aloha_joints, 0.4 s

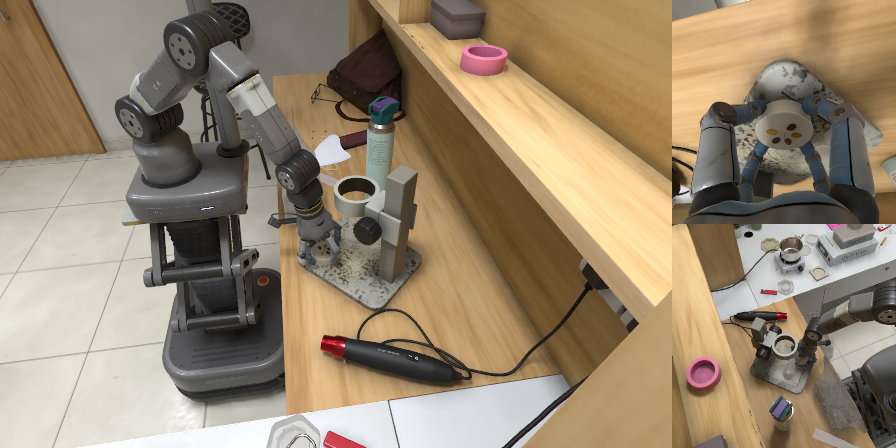R joints -53 44 103 11 25 -81, 263 354 34, 3 17 -98, -57 81 13, 54, tips 0 -34 123, 34 0 123, 0 34 123, -34 0 123. Torso joints 200. Camera 860 313 674, -73 9 -68, 14 99 -2
[-0.926, 0.761, 1.793, 0.191, 0.435, -1.414, 0.43, 0.000, -0.034, 0.123, 0.034, 0.000, 0.123, 0.000, 0.034, 0.123, -0.034, 0.000, 0.123, 0.200]

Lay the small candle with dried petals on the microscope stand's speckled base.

[-0.926, 0.761, 1.793, 0.191, 0.435, -1.414, 0.57, 0.000, -0.043, 0.123, 0.043, 0.000, 0.123, 0.000, 0.044, 0.123, -0.043, 0.000, 0.123, 0.200]
